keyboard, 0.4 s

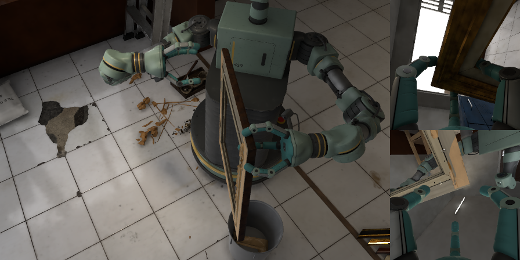R -10 702 778, 100 2 9, -5 -67 74, 106, tips 0 -61 147, 52 30 146, -53 31 146. L 115 685 443, -100 -1 -9, -7 75 66, 75, tips 0 51 146, 43 -17 146, -33 -22 146. Camera 1713, -1 81 59, 100 1 0

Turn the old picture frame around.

R> d42 f32 w6 k5 e1 l2 L> x15
